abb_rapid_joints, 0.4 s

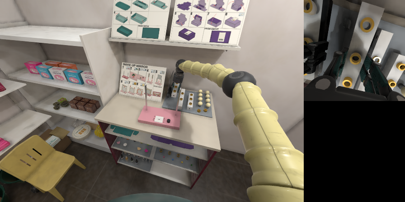R joints 98 15 59 44 118 71 37, 1041 -160 91, 8 6 -100, -25 -97 -8, 41. Torso joints 677. Base. Camera 137 4 677, 78 4 -63, 5 -100 0
MoveAbsJ [98.2,15.4,59.0,44.1,118.2,70.9,37.3], vmax, fine, tool0;
g_MoveTo 40.6;
Set_torso [677.0];
Set_base [0.0,0.0,0.0];

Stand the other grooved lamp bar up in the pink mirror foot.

MoveAbsJ [110.9,23.5,51.7,70.5,104.4,56.2,56.0], vmax, fine, tool0;
g_MoveTo 0.9;
